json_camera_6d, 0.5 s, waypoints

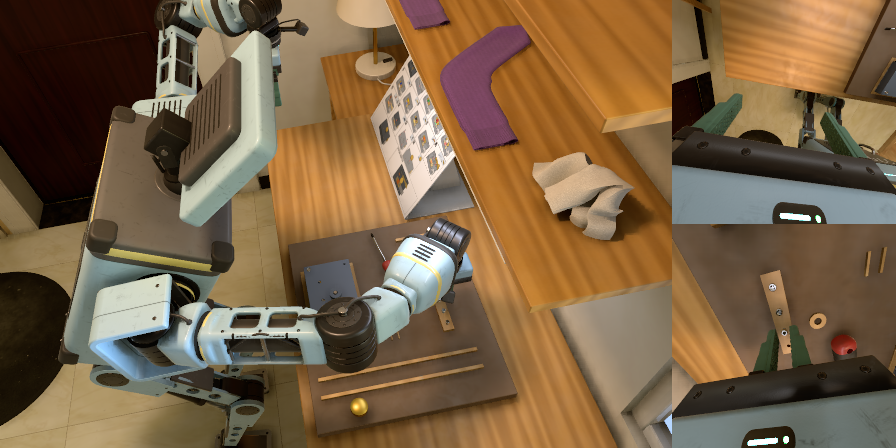R 237 162 1255, 8 63 78, -98 18 -5, 17. L -148 -337 1352, 7 63 78, 13 77 -63, 110. Base. Camera 1152, -7 -63 -78
{"right": {"position": [0.237, 0.162, 1.255], "rotation": [0.176, 0.757, -0.629, -0.982, 0.184, -0.053], "gripper": 0.017}, "left": {"position": [-0.148, -0.337, 1.352], "rotation": [0.990, -0.142, 0.024, 0.126, 0.766, -0.630], "gripper": 0.110}, "base": [0.000, 0.000, 0.000]}

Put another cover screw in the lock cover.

{"right": {"position": [0.238, 0.172, 1.267], "rotation": [0.174, 0.758, -0.629, -0.982, 0.184, -0.049], "gripper": 0.017}, "left": {"position": [-0.147, -0.337, 1.352], "rotation": [0.989, -0.143, 0.024, 0.126, 0.767, -0.629], "gripper": 0.110}, "base": [0.000, 0.000, 0.000]}
